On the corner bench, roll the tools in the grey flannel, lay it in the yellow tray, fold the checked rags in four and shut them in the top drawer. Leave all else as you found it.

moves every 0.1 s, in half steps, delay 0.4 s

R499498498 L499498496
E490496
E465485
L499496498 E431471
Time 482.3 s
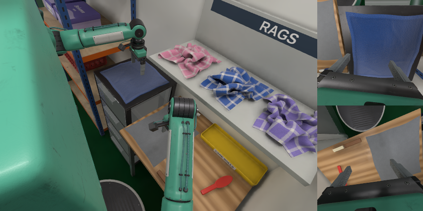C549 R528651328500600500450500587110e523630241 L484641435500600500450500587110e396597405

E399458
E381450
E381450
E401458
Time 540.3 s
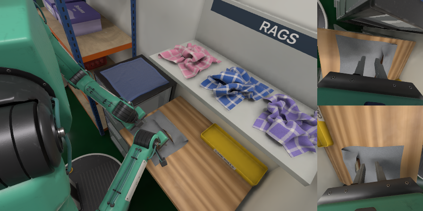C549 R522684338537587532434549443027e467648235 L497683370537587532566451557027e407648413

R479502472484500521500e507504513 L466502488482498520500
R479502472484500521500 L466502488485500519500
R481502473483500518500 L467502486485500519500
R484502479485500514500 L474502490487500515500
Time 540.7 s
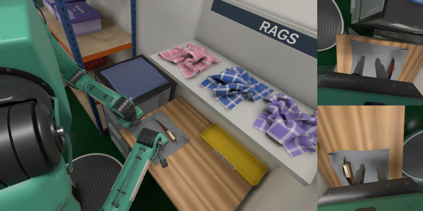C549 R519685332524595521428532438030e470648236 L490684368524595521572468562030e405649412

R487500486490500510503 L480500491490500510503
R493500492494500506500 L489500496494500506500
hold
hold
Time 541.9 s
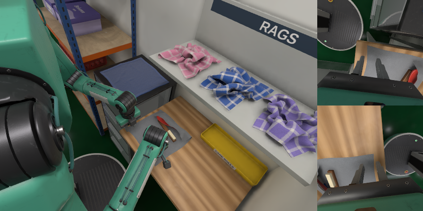C549 R513686324506600505425507435033e472648239 L481685364505600504575493565033e402650411

hold
R507496516499502502500
R517494535499504502500
R528492552499508502500
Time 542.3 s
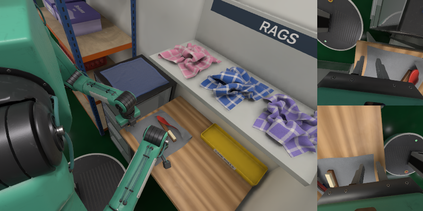C549 R513686324506600505425507435033e472648239 L481685364505600504575493565033e402650411

R532492562498508503500
R534490565498508503500
R536490566498508503503
R537490565496510502500e529500583
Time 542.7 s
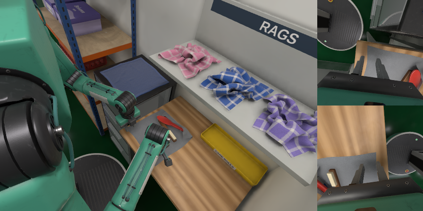C549 R515685326505600504424506435033e474649243 L481685364505600504575493565033e402650411

R536490566498510503500
R534494565498508503500
R536500562499506502500
R531516554500504500500
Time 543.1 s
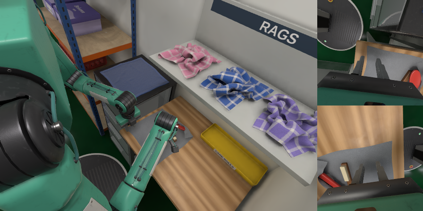C549 R523684341502600502420503440034e481651259 L481685364505600504575493565033e402650411

R526530543
R515536522
R505532507
R498520499
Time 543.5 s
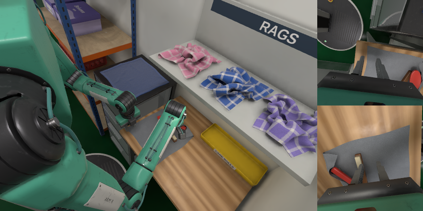C549 R531683354500600500416500445036e487649275 L481685364505600504575493565033e402650411

R498506499
hold
R498498499500500500494
hold
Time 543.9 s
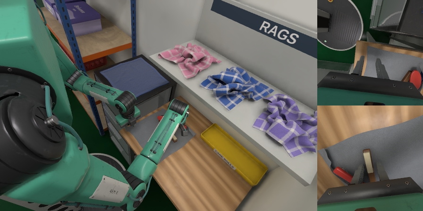C549 R534690360500600500416500446036e489648280 L481685364505600504575493565033e402650411

R498498499500500500494
hold
R498498499500500500494
hold
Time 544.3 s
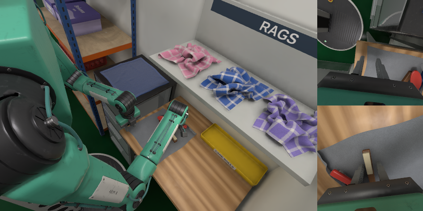C549 R534691360500600500416500446031e489648280 L481685364505600504575493565033e402650411

R498498499500500500494
hold
R498498499500500500494
hold
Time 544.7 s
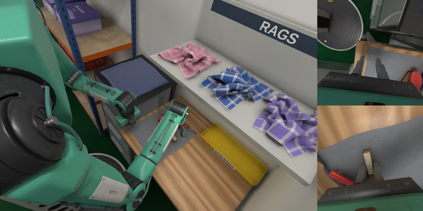C549 R534691360500600500416500446020e489648280 L481685364505600504575493565033e402650411

hold
hold
R502496504500498500500
R508494507500496500500
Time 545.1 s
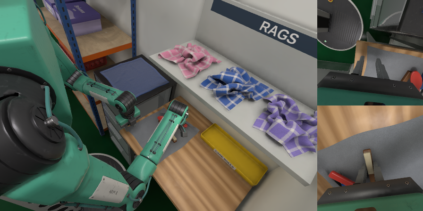C549 R534691360500600500416500446019e489648280 L481685364505600504575493565033e402650411

R514494512501492498500
R516496516501488498500
R519496520500484500500
R517498519500484500500
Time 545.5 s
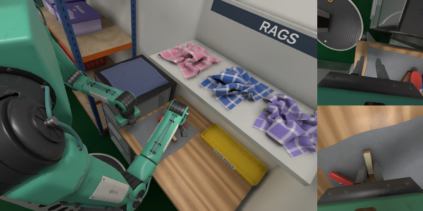C549 R535691361500600500416500445019e490648280 L481685364505600504575493565033e402650411

R511500513500490500500
R504502505500496500510
R502502501500498500507
hold
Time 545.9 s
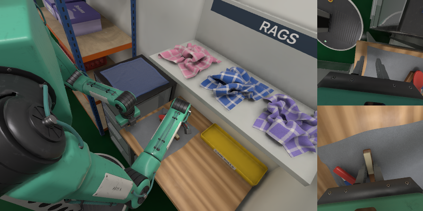C549 R538691364500600500421500439019e493646283 L481685364505600504575493565033e402650411

hold
hold
hold
hold
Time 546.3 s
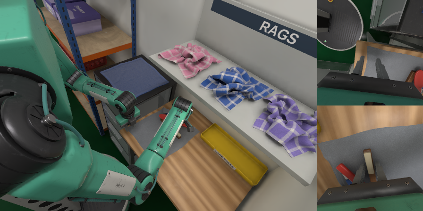C549 R540691366500600500424500435027e495645285 L481685364505600504575493565033e402650411

hold
hold
hold
R500482500500500500503
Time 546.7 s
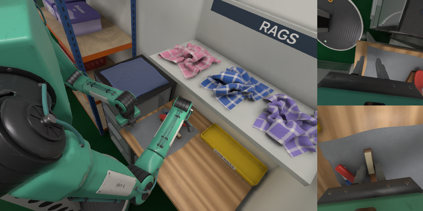C549 R540691366500600500424500435026e496645285 L481685364505600504575493565033e402650411

R502468501501500498506
R503458506501496498500
R504460509500492500500
R510472519500482500500
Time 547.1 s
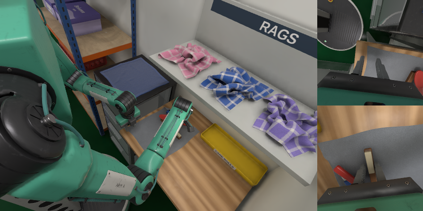C549 R540691366500600500424500435026e496645285 L481685364505600504575493565033e402650411

R515488527500474500500
R519496531500470500500e524482530
R519496531500470500503
R517498530500470500500
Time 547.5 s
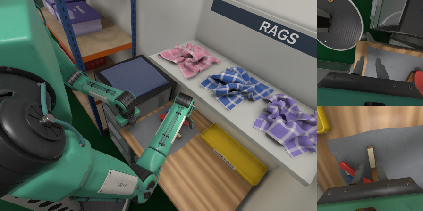C549 R541684367501600500426501433032e498644286 L481685364505600504575493565033e402650411

R517498530500470500500
R514498524500476500500
R509496517500482500500
R502498508
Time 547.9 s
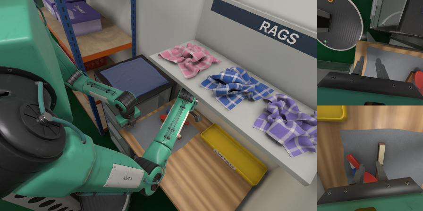C549 R545683373500600500441500419033e503640291 L481685364505600504575493565033e402650411

R499498502
hold
hold
hold
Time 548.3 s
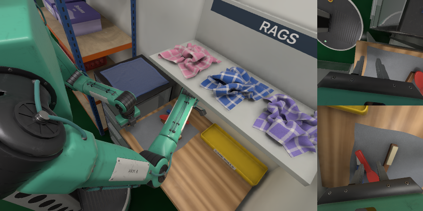C549 R548683379500600500456500410035e507636295 L481685364505600504575493565033e402650411

hold
hold
hold
hold
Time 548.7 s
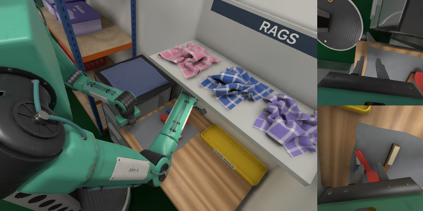C549 R548683379500600500457500410035e508636295 L481685364505600504575493565033e402650411

hold
hold
hold
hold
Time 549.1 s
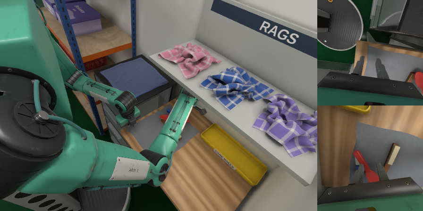C549 R548683379500600500457500410035e508636295 L481685364505600504575493565033e402650411

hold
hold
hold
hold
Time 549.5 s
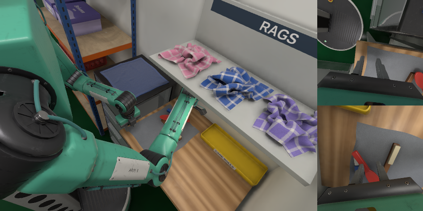C549 R548683379500600500457500410035e508636295 L481685364505600504575493565033e402650411

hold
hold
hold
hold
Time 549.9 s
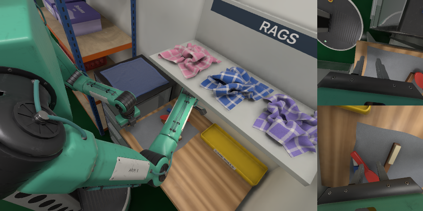C549 R548683379500600500457500410035e508636295 L481685364505600504575493565033e402650411

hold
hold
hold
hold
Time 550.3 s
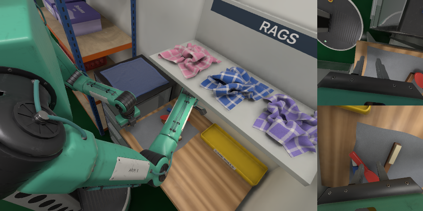C549 R548683379500600500457500410035e508636295 L481685364505600504575493565033e402650411

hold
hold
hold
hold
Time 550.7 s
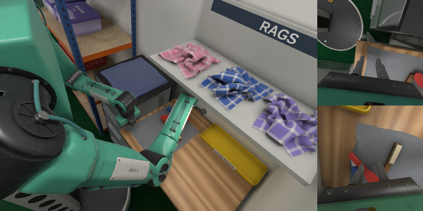C549 R548683379500600500457500410035e508636295 L481685364505600504575493565033e402650411

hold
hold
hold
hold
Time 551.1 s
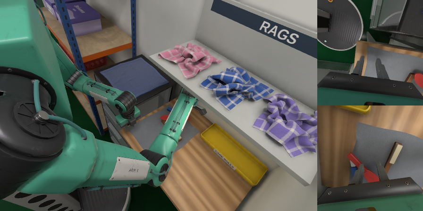C549 R548683379500600500457500410035e508636295 L481685364505600504575493565033e402650411

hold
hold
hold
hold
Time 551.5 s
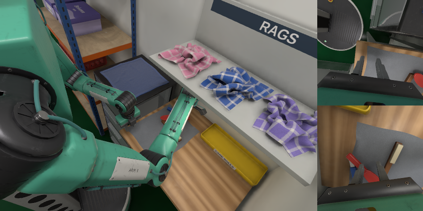C549 R548683379500600500457500410035e508636295 L481685364505600504575493565033e402650411

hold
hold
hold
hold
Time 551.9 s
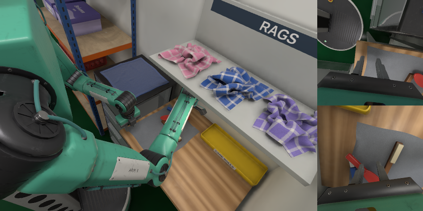C549 R548683379500600500457500410035e508636295 L481685364505600504575493565033e402650411

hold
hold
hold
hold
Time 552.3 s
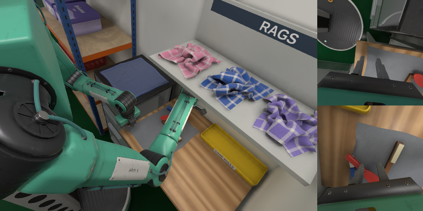C549 R548683379500600500457500410035e508636295 L481685364505600504575493565033e402650411

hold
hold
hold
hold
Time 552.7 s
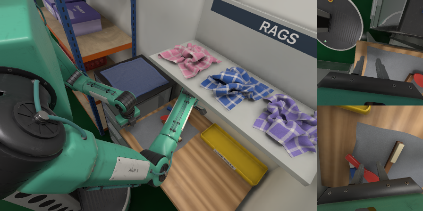C549 R548683379500600500457500410035e508636295 L481685364505600504575493565033e402650411

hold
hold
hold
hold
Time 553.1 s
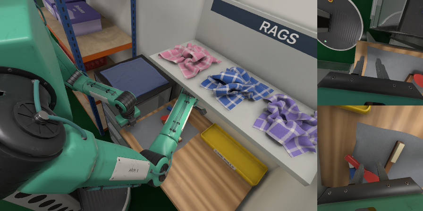C549 R548683379500600500457500410035e508636295 L481685364505600504575493565033e402650411

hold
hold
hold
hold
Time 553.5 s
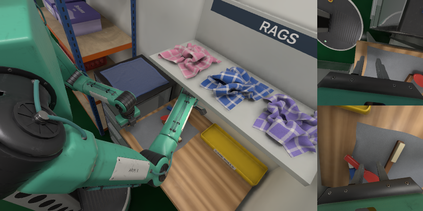C549 R548683379500600500457500410035e508636295 L481685364505600504575493565033e402650411

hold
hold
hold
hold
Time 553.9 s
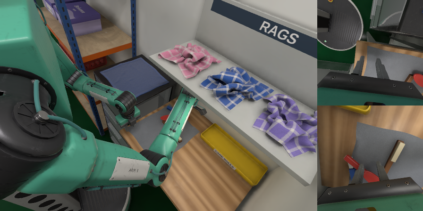C549 R548683379500600500457500410035e508636295 L481685364505600504575493565033e402650411

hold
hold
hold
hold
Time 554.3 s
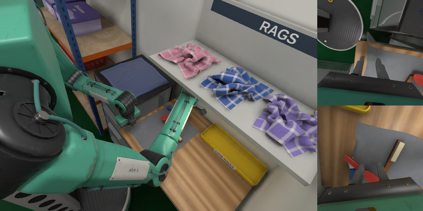C549 R548683379500600500457500410035e508636295 L481685364505600504575493565033e402650411

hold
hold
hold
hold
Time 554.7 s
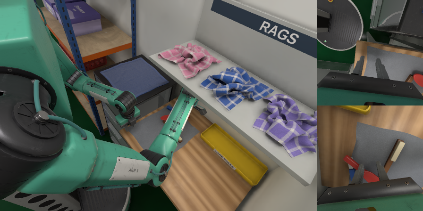C549 R548683379500600500457500410035e508636295 L481685364505600504575493565033e402650411

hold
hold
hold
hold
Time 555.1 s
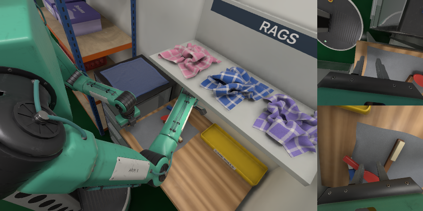C549 R548683379500600500457500410035e508636295 L481685364505600504575493565033e402650411

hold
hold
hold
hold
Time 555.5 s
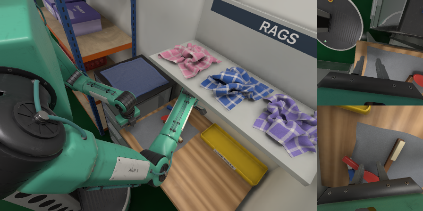C549 R548683379500600500457500410035e508636295 L481685364505600504575493565033e402650411

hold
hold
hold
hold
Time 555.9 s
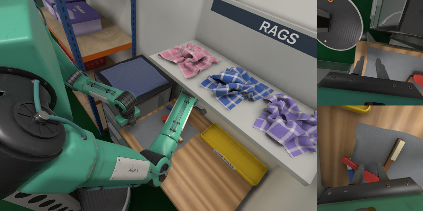C549 R548683379500600500457500410035e508636295 L481685364505600504575493565033e402650411

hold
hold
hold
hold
